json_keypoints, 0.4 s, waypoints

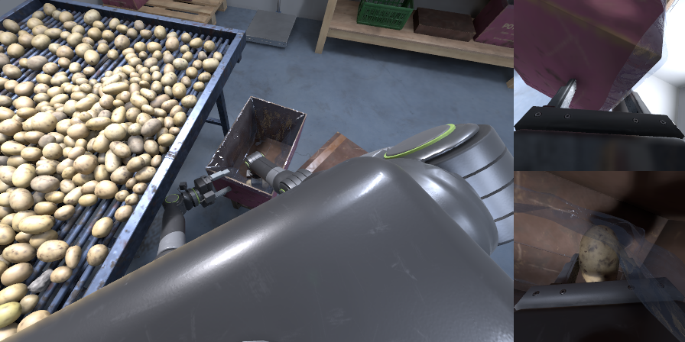R 448 -221 401, -4 -4 -100, -87 48 1, 65. L 449 -83 578, 13 -95 -27, 34 -21 92, 79. Camera 109 -30 1303, 40 -22 -89, -48 -88 0
{"right": {"points": [452.4, -216.4, 521.1, 484.9, -241.8, 400.7, 410.7, -200.7, 401.9]}, "left": {"points": [433.1, 31.4, 610.1, 465.5, -93.6, 623.1, 431.7, -72.8, 532.8]}}

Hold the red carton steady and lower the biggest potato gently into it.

{"right": {"points": [438.4, -211.8, 496.7, 467.7, -238.9, 377.4, 403.1, -200.3, 376.5]}, "left": {"points": [432.1, 30.8, 606.4, 464.4, -93.7, 618.6, 431.2, -74.1, 531.0]}}
